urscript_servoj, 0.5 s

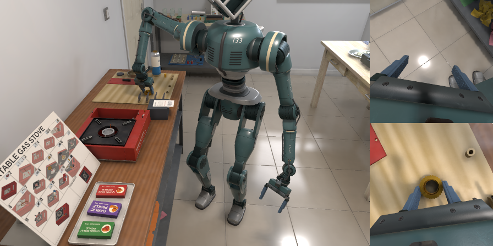R joints 30 110 -90 115 81 -54 0, 72 -538 829, -40 -8 -91, -19 98 0, 54. L joints -11 18 -1 34 -64 25 -123, 224 370 468, 51 -17 -84, -35 -94 -2, 110. Torso joints 433. Base. Camera 1327 548 1618, -71 -46 -53, -54 84 -1
servoj([0.5152, 1.9123, -1.5759, 2.0002, 1.4060, -0.9379, -0.0068]) # right
rq_move(129) # right
servoj([-0.1856, 0.3166, -0.0107, 0.5930, -1.1172, 0.4372, -2.1421]) # left
rq_move(0) # left
set_torso([0.433])
set_base([0.000, 0.000, 0.0000])

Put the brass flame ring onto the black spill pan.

servoj([0.6053, 1.9188, -1.3031, 2.1022, 1.4336, -1.2790, -0.0897]) # right
rq_move(153) # right
servoj([-0.1879, 0.3177, -0.0133, 0.5979, -1.1186, 0.4349, -2.1369]) # left
set_base([0.000, 0.000, -0.0001])
